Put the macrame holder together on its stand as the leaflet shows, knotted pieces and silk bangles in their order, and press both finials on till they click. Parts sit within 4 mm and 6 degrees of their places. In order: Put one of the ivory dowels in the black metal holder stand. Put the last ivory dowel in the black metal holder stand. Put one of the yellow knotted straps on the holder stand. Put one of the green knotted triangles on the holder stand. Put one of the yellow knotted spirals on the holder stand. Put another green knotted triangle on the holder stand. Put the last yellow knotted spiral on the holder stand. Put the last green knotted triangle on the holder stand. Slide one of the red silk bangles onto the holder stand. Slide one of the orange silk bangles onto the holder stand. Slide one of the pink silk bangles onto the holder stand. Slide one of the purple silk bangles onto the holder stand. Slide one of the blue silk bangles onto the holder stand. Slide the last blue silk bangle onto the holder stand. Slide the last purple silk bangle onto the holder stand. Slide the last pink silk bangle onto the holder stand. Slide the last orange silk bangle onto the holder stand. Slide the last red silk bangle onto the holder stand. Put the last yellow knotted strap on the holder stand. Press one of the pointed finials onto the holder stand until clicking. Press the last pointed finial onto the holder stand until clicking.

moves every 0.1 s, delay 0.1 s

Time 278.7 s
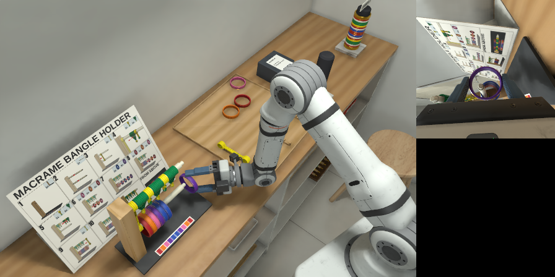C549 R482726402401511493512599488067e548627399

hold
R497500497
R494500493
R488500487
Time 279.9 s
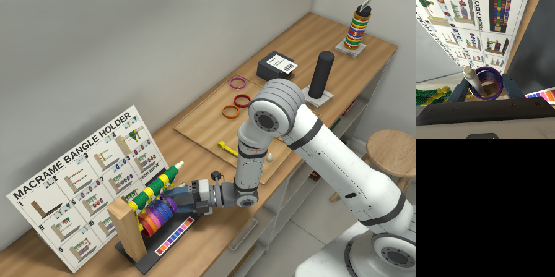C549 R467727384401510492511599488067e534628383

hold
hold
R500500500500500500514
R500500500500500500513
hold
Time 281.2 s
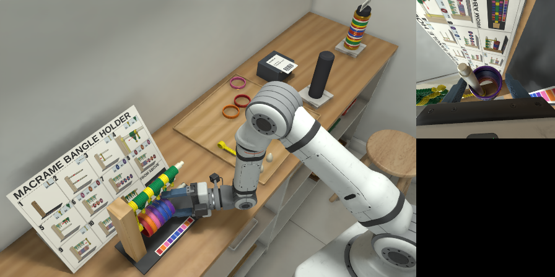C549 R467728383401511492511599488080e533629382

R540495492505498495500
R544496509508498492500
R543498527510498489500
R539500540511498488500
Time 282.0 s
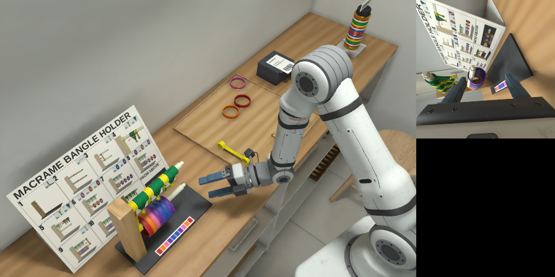C549 R497726399406534493534594510077e559613394

R519501554510500490500
R517501556509501490500
R516501556509501491500
R515501556509501491500
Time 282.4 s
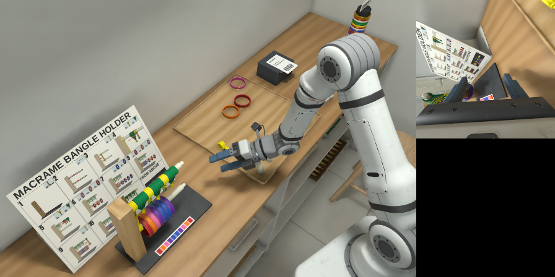C549 R505726422412548499547586522075e571609398

R514502556510501491500
R513502556510501491500
R513502557509501490500
R513503557509502490500
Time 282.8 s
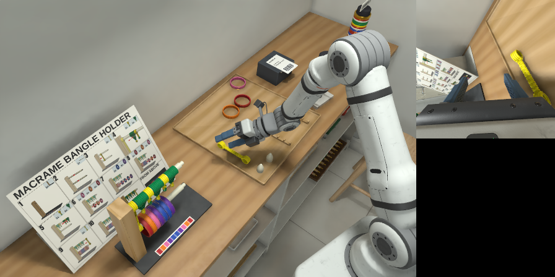C549 R511727445419559507557575533075e577610402

R514503557510502491500
R513503556510502491500
R513503557510502491500
R512503557510502491500
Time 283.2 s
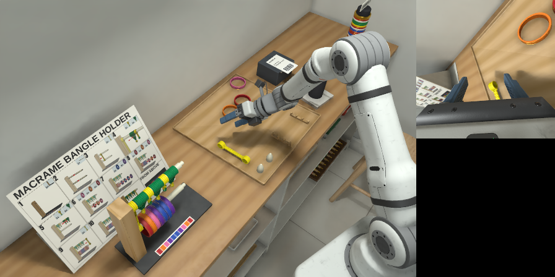C549 R517728469428568517567561541075e580614407

R513504557510502491500
R513504557511502491500
R512505557511502490500
R511506557512502490500
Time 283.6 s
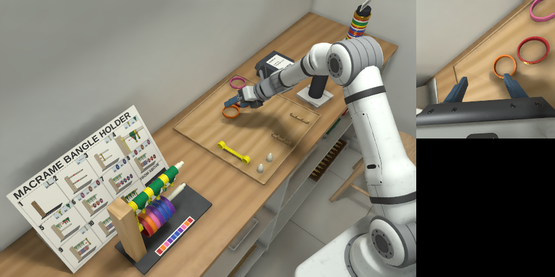C549 R522730490437573527575548546075e581622414

R511507558512502491500
R512508558513502491500
R511509557513502490500
R509511555514503489500
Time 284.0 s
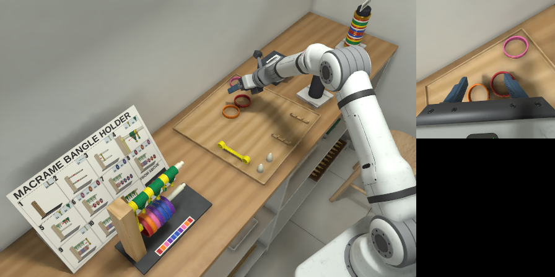C549 R528733518449575542582526551075e580633421

R508513552514503490500
R505512539512502492500
R503509525509501495500
R500504511
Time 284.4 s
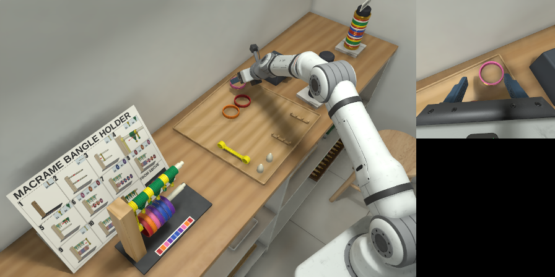C549 R532738539462573557586504552075e579649428

hold
hold
hold
hold
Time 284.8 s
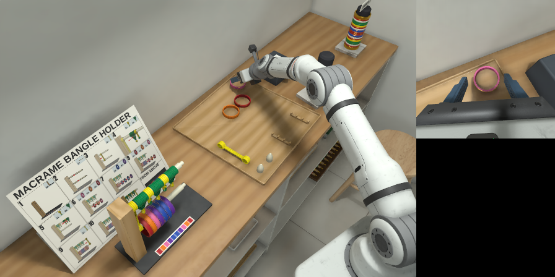C549 R533739542463571560586501551075e578652428

R499503501
R498508504501500499500
R496515506
R495519508
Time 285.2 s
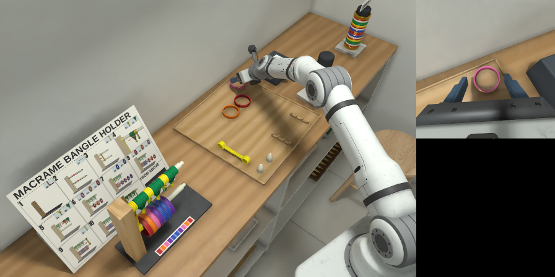C549 R532740542464571561586500551075e578654429

R495518508500501500500
R496514507
R497509504
R499506502
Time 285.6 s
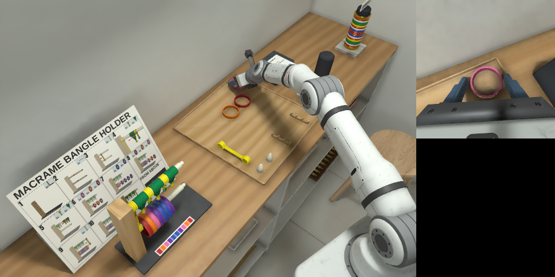C549 R530747546464571561586500551075e577664431

hold
hold
R500501501500500500460
R500501501500500500460
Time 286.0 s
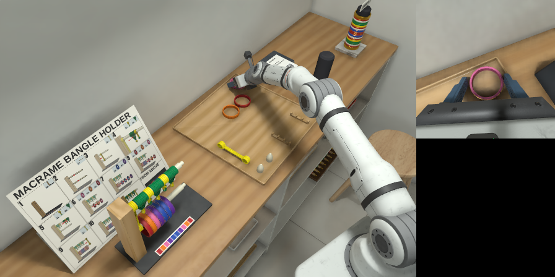C549 R530749546465571561586499551075e576665431

R500501501500499500460
R500501500499499500460
R501500500499500500490
R500501500500500500490
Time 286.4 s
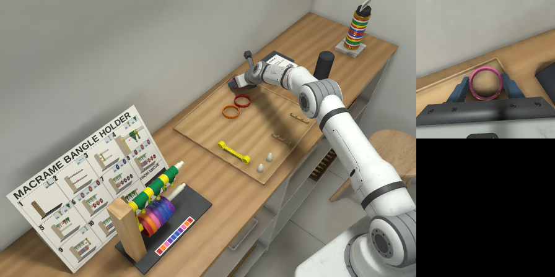C549 R530749546464571561586500551067e576666431

R500500500500500500490
R500496499
R500491499
R500484500
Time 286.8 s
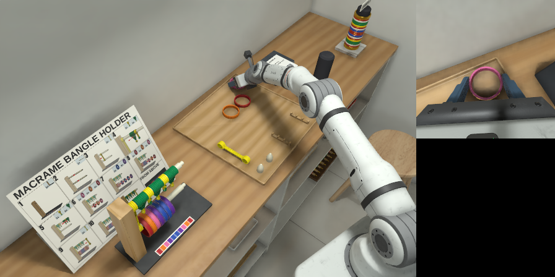C549 R530749546464571561586500551067e576666431

R500481500
R500483500
R500488499
R500493500
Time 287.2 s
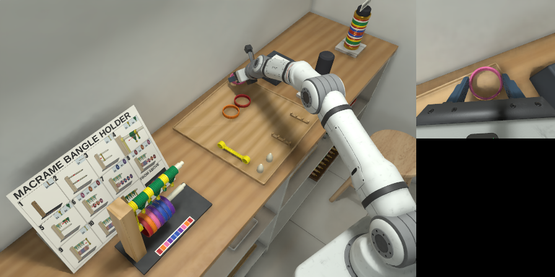C549 R530741546464571561586500551067e577661430

hold
hold
hold
R498496493498500502500
R495493485495500504500
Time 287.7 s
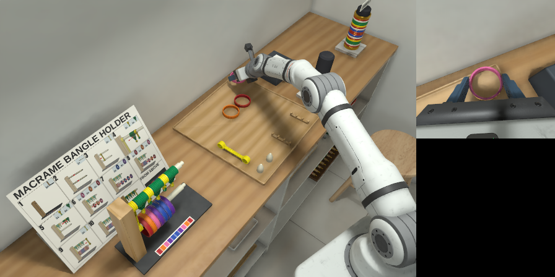C549 R530740546464571561586500551067e577660430

R491488472491499507500
R487487461487498510500
R485486452485498512500
R484488447484498512500
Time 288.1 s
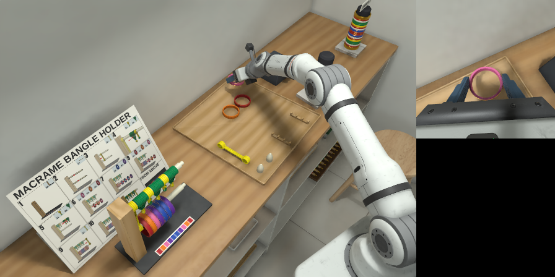C549 R526736536457574552585514551067e577649427

R483490444485497512500
R483491443485497512500
R483492442485498512500
R483493441486498512500
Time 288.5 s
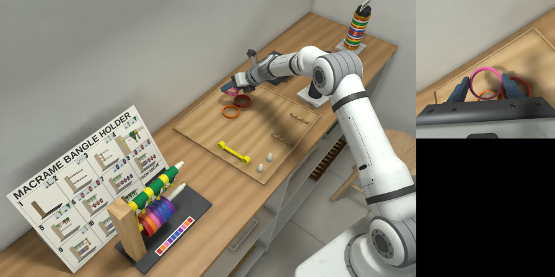C549 R519732513442574535579539548067e578635421

R484495441487498512500
R484495442487498512500
R484495443487498511500
R484496443488498511500
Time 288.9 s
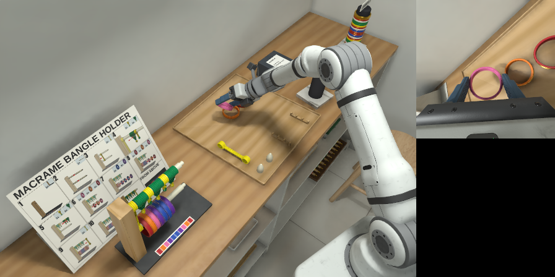C549 R512730489430568520569560540067e577625415

R484496442488498512500
R484497442488498512500
R484497443488498512500
R484498443488499512500
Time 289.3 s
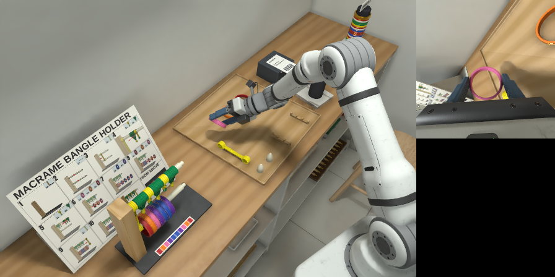C549 R505728466419558508557576529067e575619410

R484498444489499512500
R483498444489499511500
R483499444489499512500
R483499444489500512500
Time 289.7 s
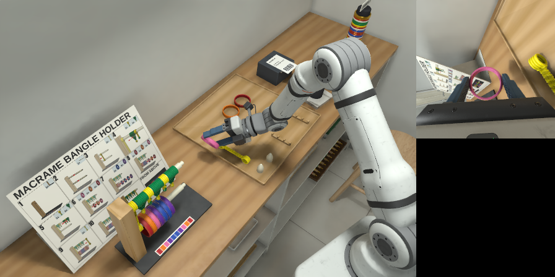C549 R498727442410544499543589517067e570618406

R482499445488500512500
R481498446488500513500
R479499448489500513500
R479499452489500513500
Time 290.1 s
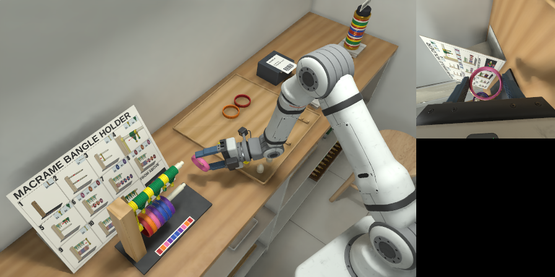C549 R490727419404527494527596501067e561621403

R483498463491500510500
R488499476494500507500
R494499488497500504500
hold
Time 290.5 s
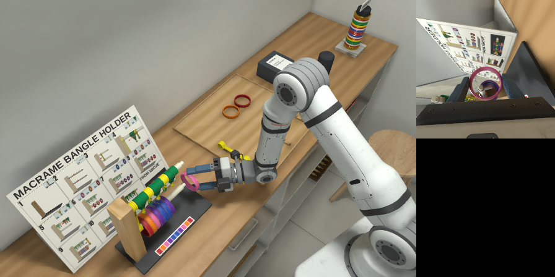C549 R483726403401512492512599489067e549627400

hold
hold
R496500496
R492500490
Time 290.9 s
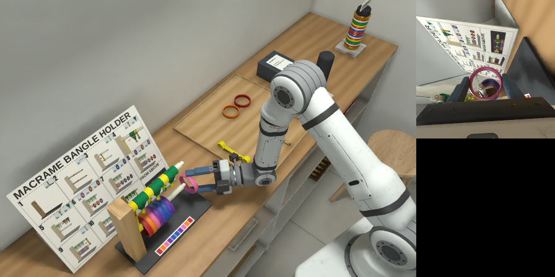C549 R482726402401510492511599488067e548628399

R485500482501500500500
R479500475
R476500471
R477501471
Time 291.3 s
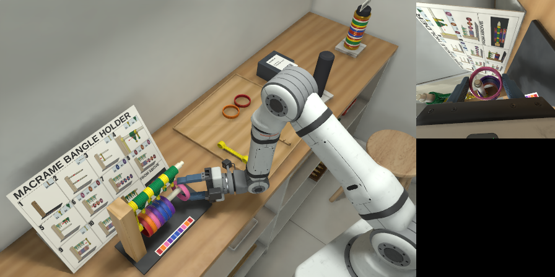C549 R476726396401510492511599489067e543628394

R483503479
R490504488
R496502495
hold
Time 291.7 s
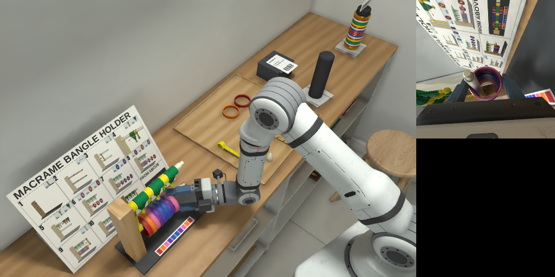C549 R469728386401510492511599489067e536629386

hold
hold
R500500500500500500514
R500500500500500500513
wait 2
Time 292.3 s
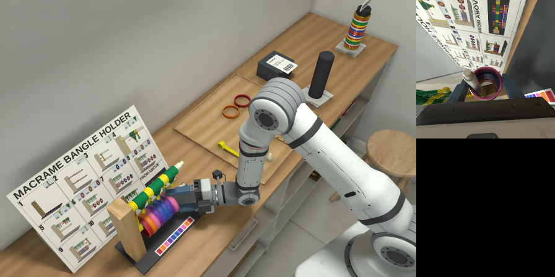C549 R468728386401510492511599489067e535629386

hold
hold
hold
hold
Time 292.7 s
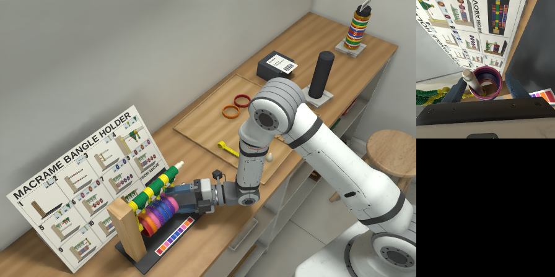C549 R468728386401510492511599489080e535629386

hold
R508498494
R517496489
R528495487504498499500
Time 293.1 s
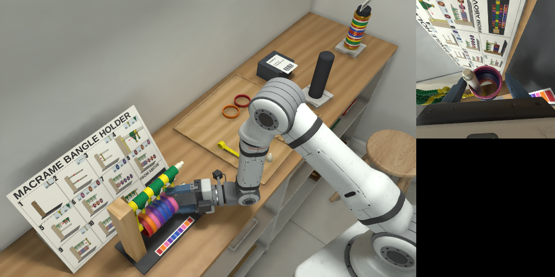C549 R469728385401510492511599489080e535629386

R535495492508496498500
R536496507513494497500
R532498522516492497500
R530500534518491496500
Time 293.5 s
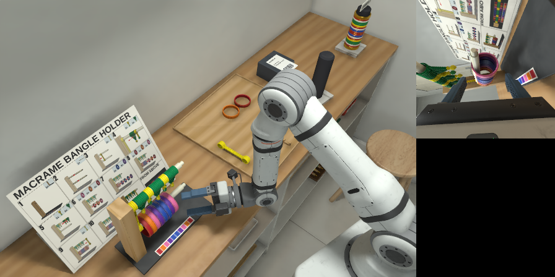C549 R483726383402514488514599500080e542624389

R528501541518492496500
R527501546518493495500
R524501550519493495497
R522501553519493495507
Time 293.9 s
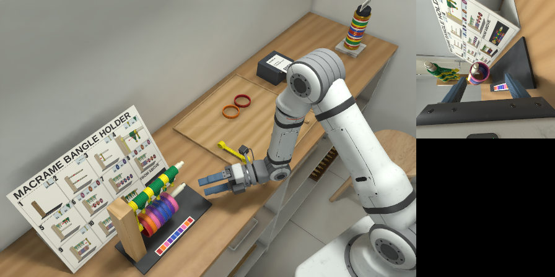C549 R495726399405524482519594527080e558619400

R521502555518494495500
R520502556518495495500
R519503557518495495500
R517503557518494495500
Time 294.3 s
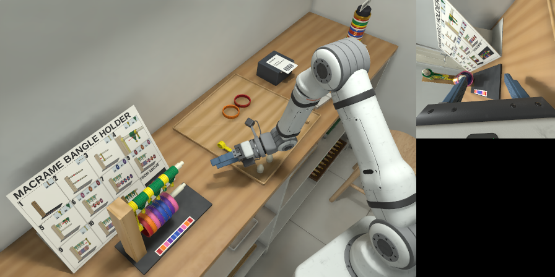C549 R504727422408536481521582553077e571617406

R517504557518494495500
R516504557517495495500
R516505558517495494500
R515506558518495494500
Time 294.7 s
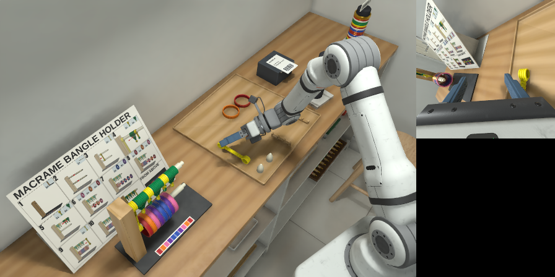C549 R512728446413546484521564574077e579620412

R515507558518495494500
R515508557518495494500
R514509557518494493500
R512509554518494493500
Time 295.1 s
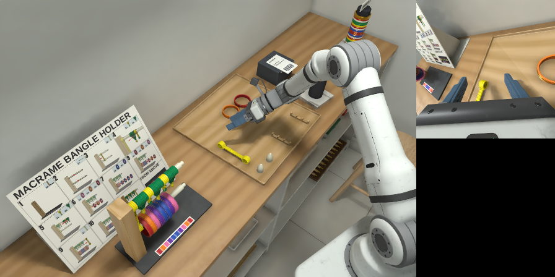C549 R518731470419557491519541589077e583627418

R511510551518494493500
R509512547518494493500
R506513542517494494500
R503510530513495495500
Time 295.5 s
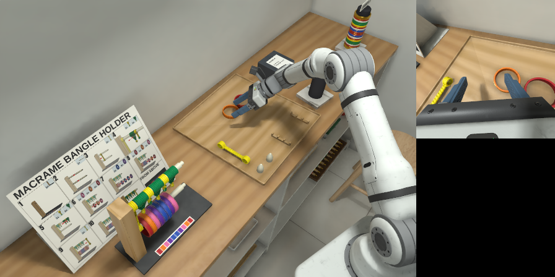C549 R523736492426567499513515598077e585636424

R501507518509497496500
R500503508505498498500
hold
hold
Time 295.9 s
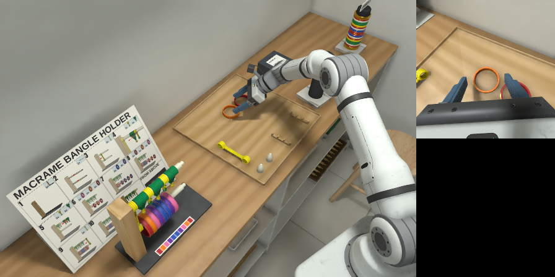C549 R524739501430571505507500600077e584642426

hold
hold
hold
R498504499
R496508498500501500500
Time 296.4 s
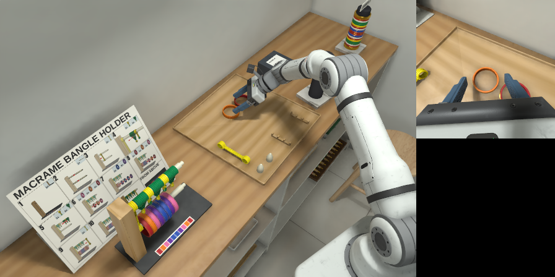C549 R524739501430571505507500600077e584642426

R494514498
R492517499
R492517500
R493514500
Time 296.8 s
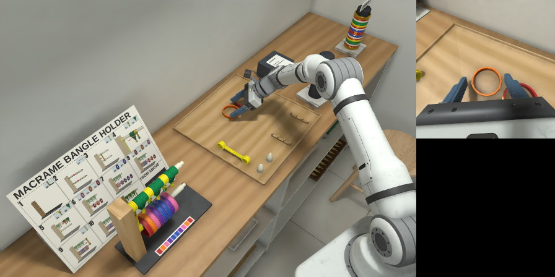C549 R521745501430571505508500600077e582645427

R495509500
R497506500
hold
hold
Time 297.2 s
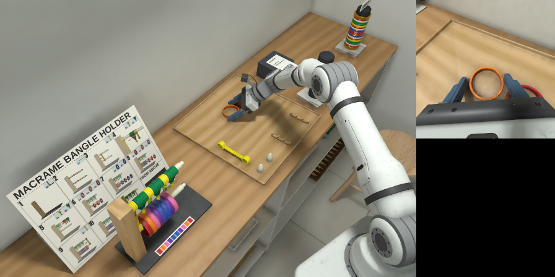C549 R519749501430571505508500600077e581649428

hold
R500500500500500500460
R500500500500500500460
R500499500500500500460
R500499499500500500460
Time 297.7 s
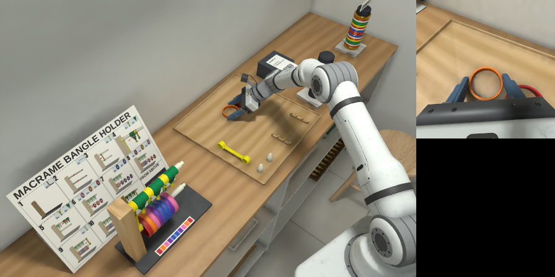C549 R519749501430571505508500600068e581649428

R500499499500500500490
R500500500500500500490
R500498500500500500490
R500493500
R500487500
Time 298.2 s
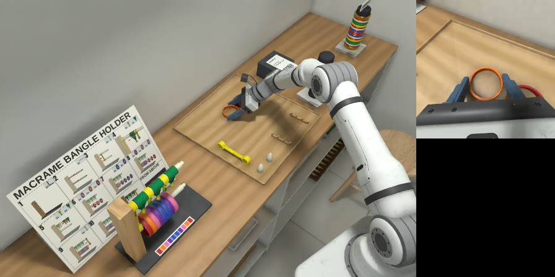C549 R519749501430571505508500600068e581649428

R500483500
R500483499
R500485499
R500491500
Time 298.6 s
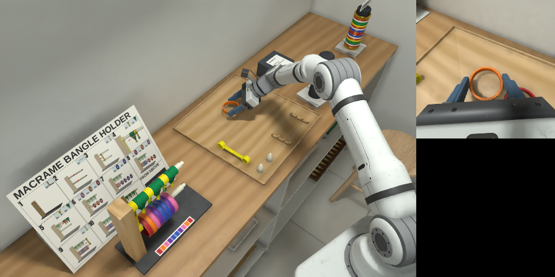C549 R519743501430571505508500600068e581644427

R500496501
hold
hold
R499496494498501502500
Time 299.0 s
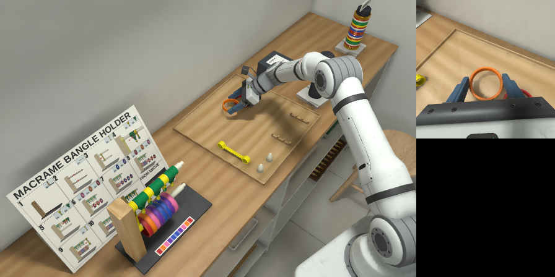C549 R519740501430571505508500600068e581643426

R496492487494503503500
R492488476489505504500
R489487467485506506500
R487487461483506507500
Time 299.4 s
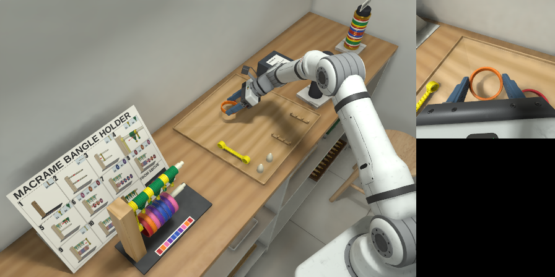C549 R517737494426568502513512598068e581639424

R487488459482506507500
R486489458482506507500
R485490457482507507500
R485491456481507506500
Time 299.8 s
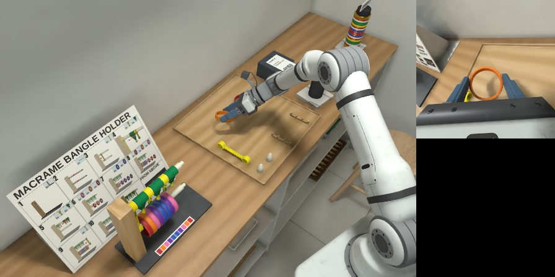C549 R512733479420560494519535592068e579632420

R485492455481506506500
R485493456482506506500
R485495456482506506500
R485495456482506506500
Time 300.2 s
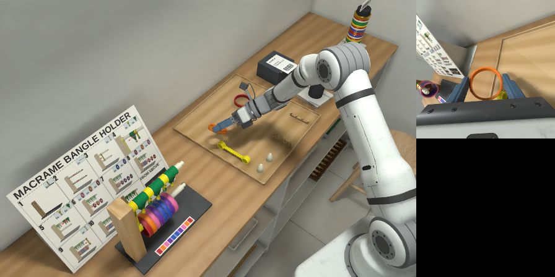C549 R504729459414549487524562575068e576626415

R485496456482506506500
R485496456481506506500
R486497456481506506500
R486498457482506505500
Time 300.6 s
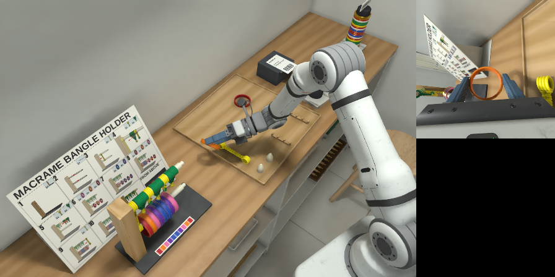C549 R498727440408537484523582553068e571623411

R486498458482506505500
R485498459482507505500
R485499460481507505500
R485499461481506505500
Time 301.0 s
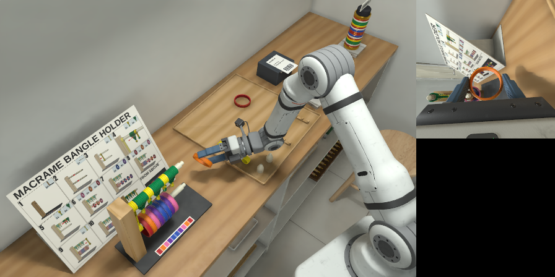C549 R491727423405526485521594527068e564623407

R485498463482506505500
R485498465482506505500
R485499469483506505500
R488500477486505504500
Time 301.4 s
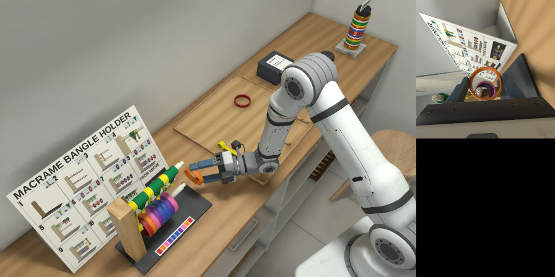C549 R485726407402515488515599500068e555625403

R492499485491504502500
R496499493496502501500
hold
hold
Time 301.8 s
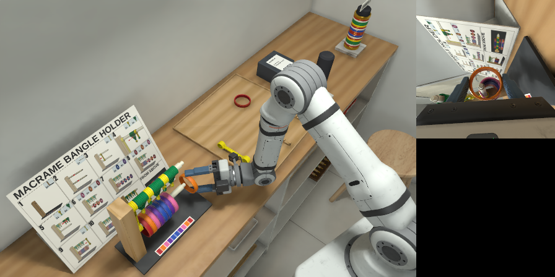C549 R482726402401511492512599488068e548627399

hold
R497500496
R493500492499500501500
R488501485
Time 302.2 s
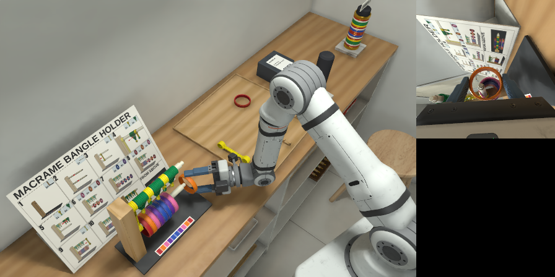C549 R481726401401510491511599488068e548627399

R483501479
R480501476
R481501477
R487503484
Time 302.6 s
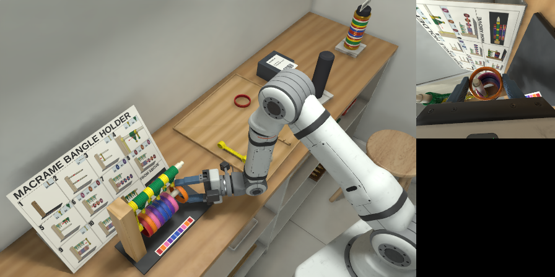C549 R475727394401510491511599487068e541628393

R492504490
hold
hold
hold
